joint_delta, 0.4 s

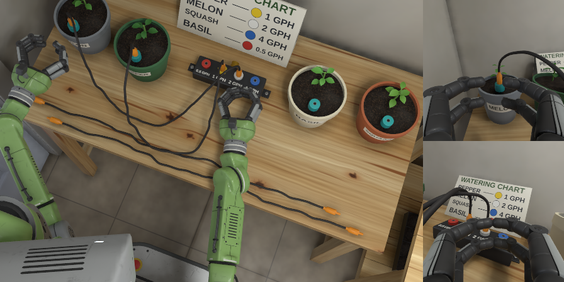R joints -14 -18 36 72 34 2 43, 651 -54 884, 97 24 2, 23 -95 21, 0, tips 19 -8 131, 18 6 131, -18 6 132, -18 -7 132. L joints 46 -19 37 90 88 -57 34, 564 437 975, 100 0 -1, 0 -99 -10, 25, tips 18 20 131, 18 -20 130, -18 -21 131, -18 21 130. Torso joints 641. Base. Camera 102 -175 2226, 27 10 -96, 36 -93 0

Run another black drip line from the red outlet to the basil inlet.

R525498451623424434365500t500502498i500496497m500495497r500505497 L536463559535423406445499t500501500i500499500m500500500r500500500 T496 B500500500
